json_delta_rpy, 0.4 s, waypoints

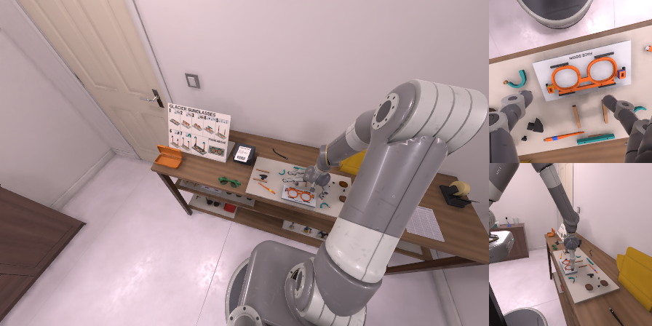R 518 -15 89, 2 1 -100, 27 96 1, 111, tips 0 -72 177, 30 125 157, 0 62 178, -30 121 161. Base. Camera 11 179 869, 58 18 -80, 30 -96 0

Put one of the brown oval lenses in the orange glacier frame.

{"arm": {"position": {"x": 6.2, "y": -35.8, "z": 0.7}, "rotation": {"roll": 0.0, "pitch": -0.9, "yaw": -15.3}, "grip": 0.53, "thumb": {"thumb_x": 0.0, "thumb_y": 12.9, "thumb_z": -0.5}, "index": {"index_x": 0.0, "index_y": -0.5, "index_z": 0.5}, "middle": {"middle_x": 0.0, "middle_y": -19.4, "middle_z": -5.0}, "ring": {"ring_x": 0.0, "ring_y": 3.7, "ring_z": -3.6}}}
